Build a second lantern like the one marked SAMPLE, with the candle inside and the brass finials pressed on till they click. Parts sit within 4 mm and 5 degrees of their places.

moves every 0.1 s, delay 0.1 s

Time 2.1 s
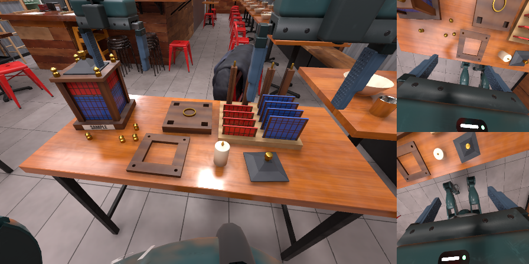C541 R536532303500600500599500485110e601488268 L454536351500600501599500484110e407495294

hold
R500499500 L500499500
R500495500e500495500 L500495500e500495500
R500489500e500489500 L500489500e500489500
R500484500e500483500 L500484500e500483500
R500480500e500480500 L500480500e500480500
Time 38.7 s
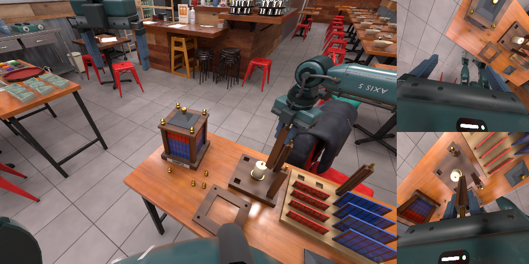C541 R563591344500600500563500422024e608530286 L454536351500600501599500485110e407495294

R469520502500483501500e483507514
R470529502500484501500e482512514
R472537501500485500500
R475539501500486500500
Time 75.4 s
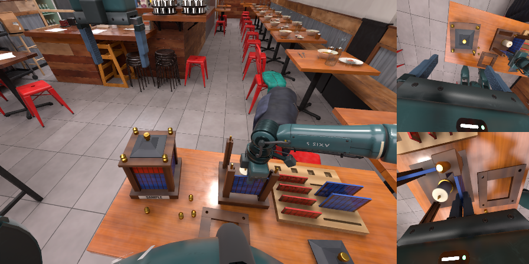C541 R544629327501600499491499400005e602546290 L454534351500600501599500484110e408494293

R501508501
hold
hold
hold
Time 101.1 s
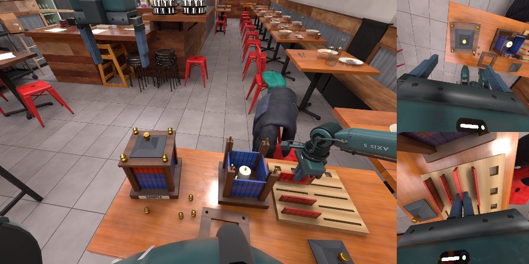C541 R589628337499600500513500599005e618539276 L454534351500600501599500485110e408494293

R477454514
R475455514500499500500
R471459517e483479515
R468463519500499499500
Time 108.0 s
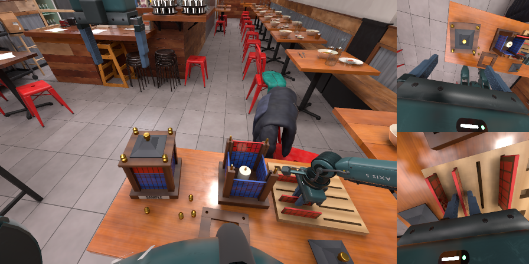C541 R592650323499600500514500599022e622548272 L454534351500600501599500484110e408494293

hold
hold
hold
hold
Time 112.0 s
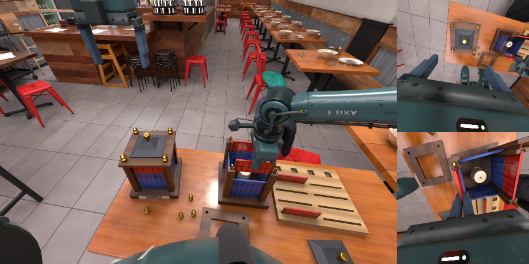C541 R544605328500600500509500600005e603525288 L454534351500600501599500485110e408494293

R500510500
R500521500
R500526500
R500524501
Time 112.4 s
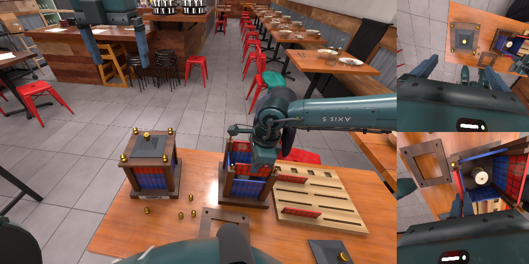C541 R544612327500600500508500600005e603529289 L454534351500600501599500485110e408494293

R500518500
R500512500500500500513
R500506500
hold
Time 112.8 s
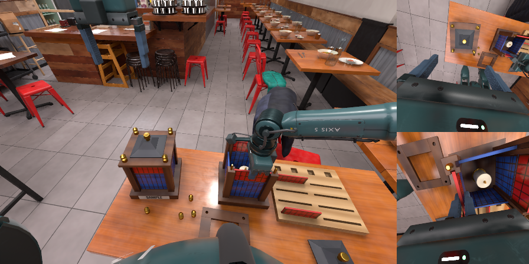C541 R544618327500600499509501600018e602532290 L454534351500600501599500485110e408494293

hold
R500500500
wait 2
R500484500e499488499
R500467499
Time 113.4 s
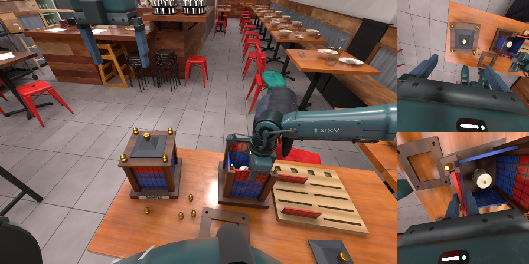C541 R544617327500600499509501600018e602530290 L454534351500600501599500485110e408494293

R504460498
R509463496
R519472493500501500500
R530483489500501500504
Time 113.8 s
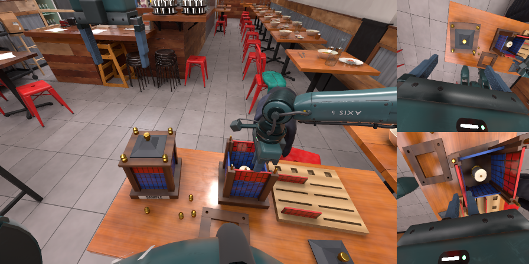C541 R547601326500600500509500600018e607522284 L454534351500600501599500484110e408494293

R540496485500501500500
R545506483500501500500
R543516484
R537524487499501499500
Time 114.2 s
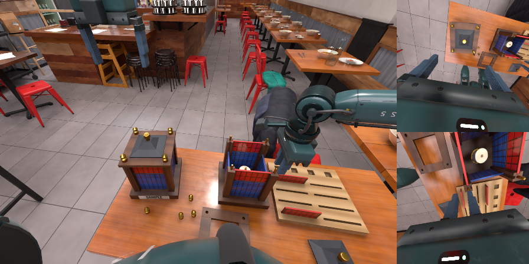C541 R564600320499600500510500599022e620524272 L454534351500600501599500484110e408494294

R531535489e514513484
R528542490500501500500e510516488
R527545491500501500500e510518488
R526545491
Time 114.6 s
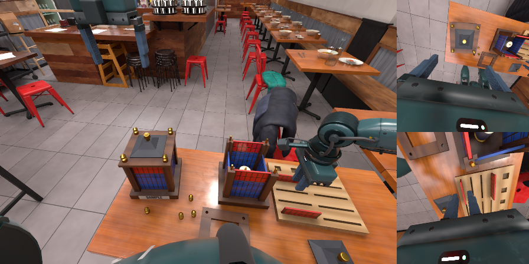C541 R578616315500600500512500599022e626531265 L454534351500600501599500485110e408494293

R525543491500501499500e508526490
R523540492
R519532493
R513523495
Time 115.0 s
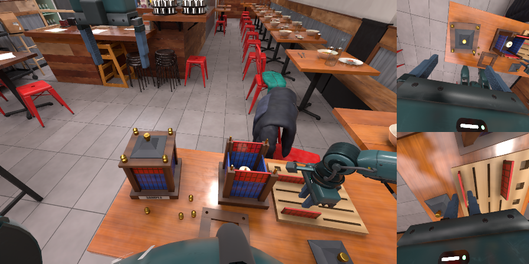C541 R588635312500600499513501599022e628541262 L454535351500600501599500485110e407494294

R506511498500501500500
R502503500
hold
R500500500
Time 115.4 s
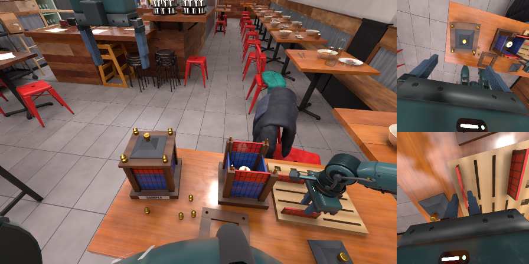C541 R591639311500600499514501599022e628542262 L454535351500600501599500485110e407494294

R500502500
R500510500501500501500
R499518500
R499521500
R500520500
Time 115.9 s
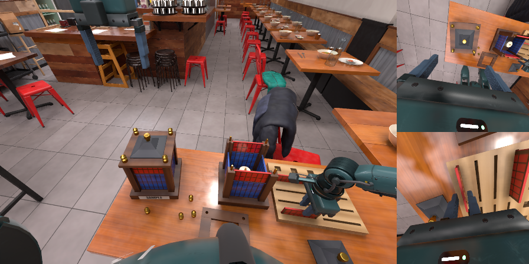C541 R591645311499600500513500599022e627545263 L454535351500600501599500485110e407494294

R500515500
R500510500
R500505500
hold
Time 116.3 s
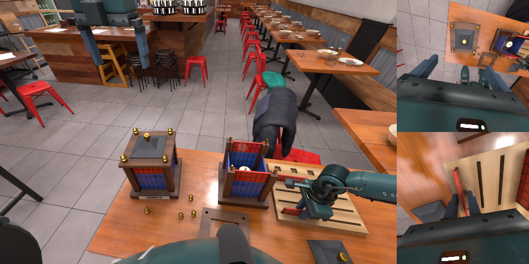C541 R591650311499600500513500599022e626548264 L454535351500600501599500485110e407494294

hold
R500499500500500500478
hold
hold
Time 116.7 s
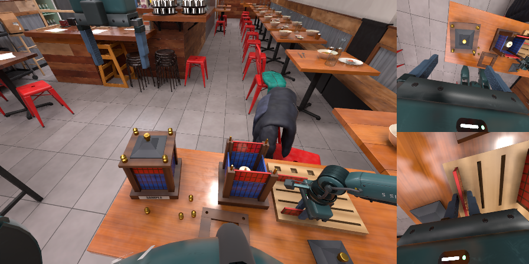C541 R591650311499600500513500599011e626548264 L454535351500600501599500484110e407494294

hold
hold
hold
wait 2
R500485500
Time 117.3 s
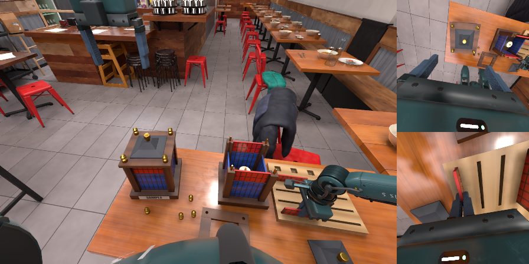C541 R591650311499600500513500599005e626548264 L454535351500600501599500485110e407494294

R499468500500499500500e507483491
R497460503500495500500e506481492
R494461506499491500500e503483496
R491465509499487500500e500485502
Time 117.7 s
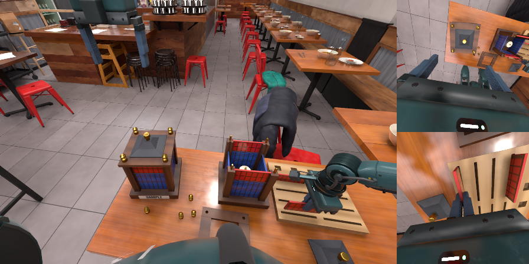C541 R589634312499600500506500600005e629540261 L454534351500600501599500484110e408494294

R490470511500484500500e497487505
R489471512500482500500e496488507
R489472512500482500500e495488508
R489472512500482500500
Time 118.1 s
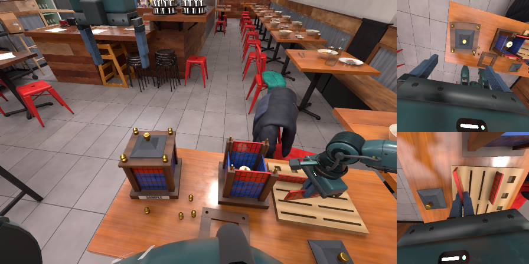C541 R585622317499600500481500598005e627535264 L454534351500600501599500485110e408494294

R489472512500482500500
R489472513499482500500
R489472512499483500500
R489472512500483500500
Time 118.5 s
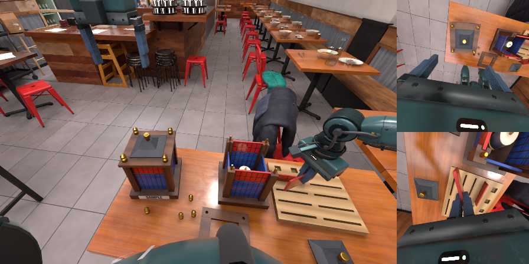C541 R580609323500600499455500589005e625530267 L454534351500600501599500484110e408494293

R489472512500482500500
R489475512500482500500
R489478513500482500500
R489482512500482500500
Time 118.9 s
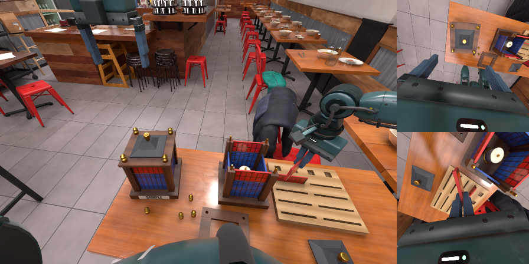C541 R575598328500600499432500574005e621526271 L454534351500600501599500485110e408494294

R489486512500483500500
R489489512500483500500
R489490512500482500500
R490492513501482500500e489494511
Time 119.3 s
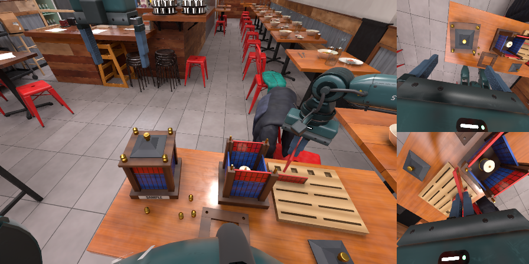C541 R570593333500600499415500553005e617524276 L454534351500600501599500485110e408494293

R490493513501482500500
R489493512500482500500
R489494512500483500500
R490500512500484500500
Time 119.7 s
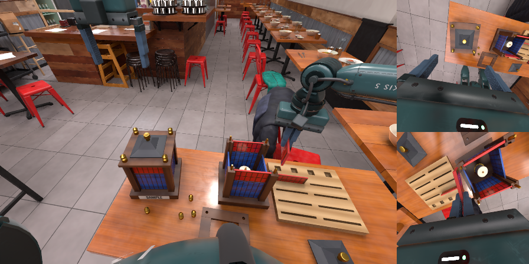C541 R566590339500600500404500528005e612523281 L454534351500600501599500485110e408494293

R491506510500485500500
R493508508500488500500
R495507506501491500500
R497504503
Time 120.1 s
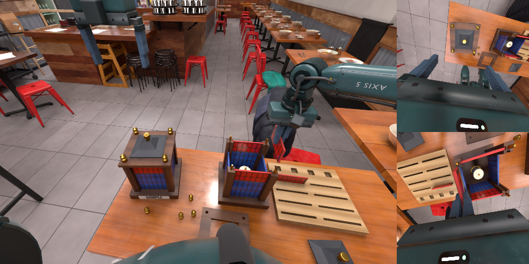C541 R562593342500600500400500510005e608525284 L454534351500600501599500485110e408494293

R499502501500499500500
hold
hold
R501510499
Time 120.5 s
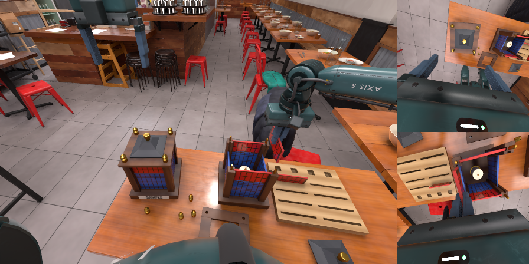C541 R562593343500600500400500509005e608525285 L454534351500600501599500485110e408494293

R501519499
R501522500500500501500
R501520500
R501516500
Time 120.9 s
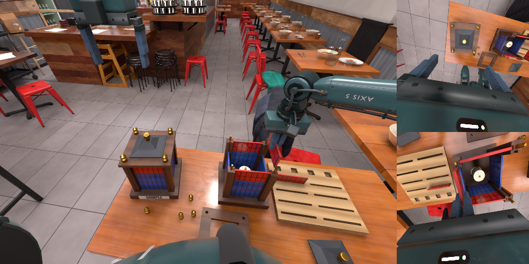C541 R562602342499600500400499509005e608529285 L454534351500600501599500485110e408494293

R500511500
R499506500
hold
R500500500
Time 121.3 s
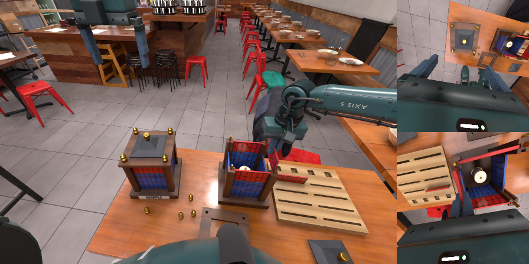C541 R562605342499600500400499509005e608531286 L454534351500600501599500485110e408494293

hold
R500502500
R500510500
R500520500
R500525501
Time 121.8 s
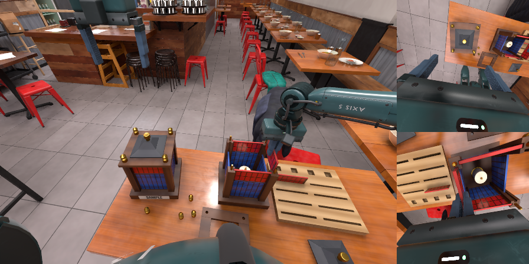C541 R562609342499600500400499509005e608533286 L454534351500600501599500485110e408494294

R500524501
R500519500
R500513500500500500513
R500506500
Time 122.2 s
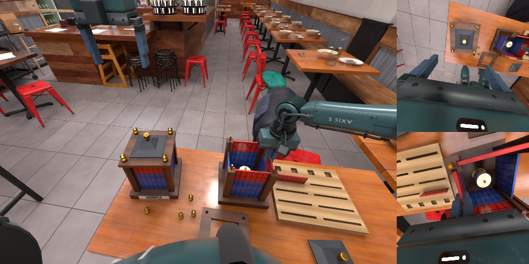C541 R562617342499600500400499509005e607537287 L454534351500600501599500485110e408494294

hold
hold
hold
hold
R500483500
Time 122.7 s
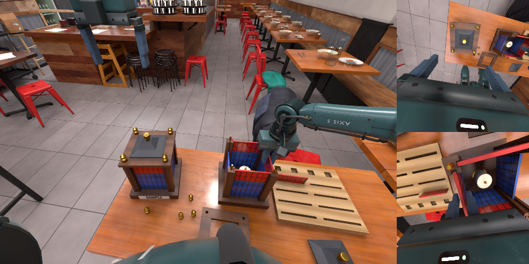C541 R562618342499600500400499509018e607537287 L454534351500600501599500485110e408494294

R501467500e503479496
R502457500500497500500e504475494
R503459499500494500500e504480494
R506472500500491500500e505488494
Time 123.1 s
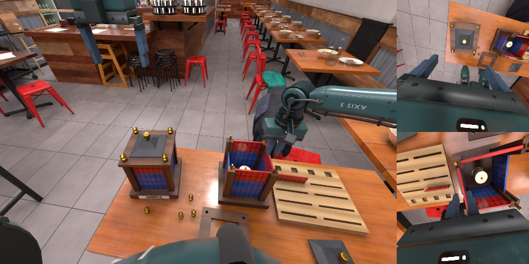C541 R563601343499600500400499505018e609528285 L454534351500600501599500484110e408494294

R510490500499488500500e504499497
R512504501499485500500e504506498
R513512501500483500504e505508497
R514515501501482500500e504507498
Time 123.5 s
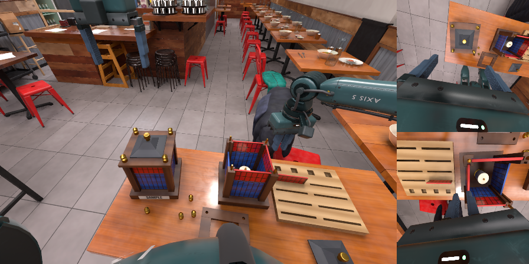C541 R568601343499600500401499483018e611530283 L454534351500600501599500485110e408494293

R514515501500481500500
R514515501500481500500
R514515501500482500500
R514515501500482500500
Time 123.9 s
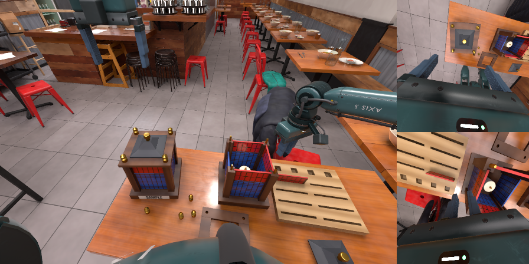C541 R574608343500600499410499456022e613533282 L454534351500600501599500485110e408494293

R514515502501482500500
R514515501501482500500
R514515501500482500500
R514515501500482500500
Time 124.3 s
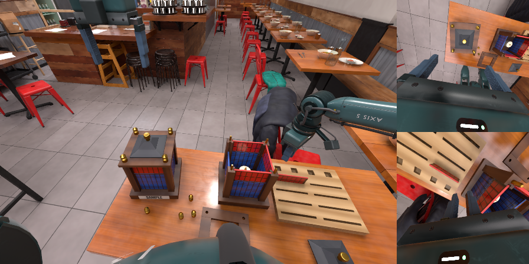C541 R580615344499600500426499433022e614537281 L454534351500600501599500485110e408494294

R514515501500481500500
R514515501500481500500
R513515501500482500500
R514515501500482500500
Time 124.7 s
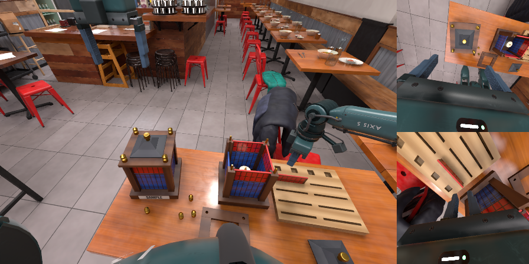C541 R586621344499600499447499415022e615541280 L454534351500600501599500485110e408494293

R514515501500482500500
R514515501501482500500
R513515501501482500500
R512518501500484500500
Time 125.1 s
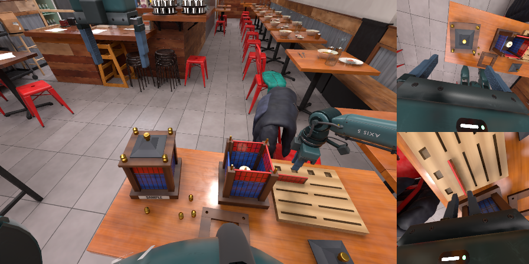C541 R592628345499600500472500404022e616544279 L454534351500600501599500484110e408494294

R510521501500486500500
R506523501500491500500
R503522501500496499500
R501514500
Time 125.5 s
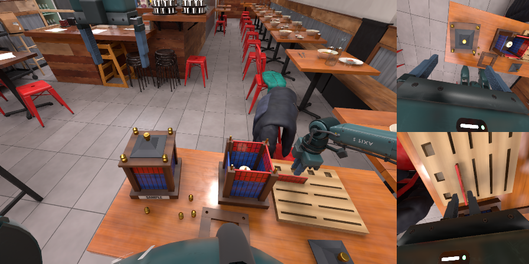C541 R595637345500600499486499401022e613550280 L454534351500600501599500485110e408494293

hold
hold
hold
R501510500
R502520501
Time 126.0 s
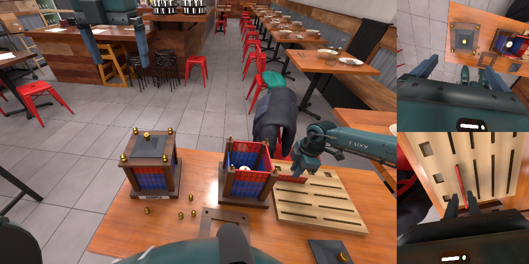C541 R595639345500600500486500401022e613551281 L454534351500600501599500485110e408494294

R502523501
R501520500
R500515500
R499510500501500500500
